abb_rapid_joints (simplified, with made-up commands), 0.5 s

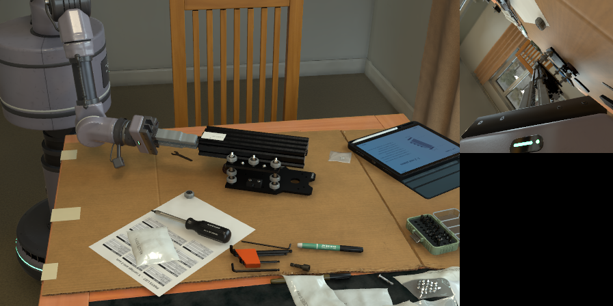R joints 77 80 80 97 94 110, 383 -576 102, 92 -39 0, 20 48 -85, 9. Torso joints 143. Camera 269 -1878 830, 14 85 -50, 99 -15 1
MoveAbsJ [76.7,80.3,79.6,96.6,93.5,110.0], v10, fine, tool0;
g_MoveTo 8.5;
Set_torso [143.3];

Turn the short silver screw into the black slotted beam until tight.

MoveAbsJ [76.7,80.3,79.6,96.6,93.5,110.6], v10, fine, tool0;
g_MoveTo 23.5;
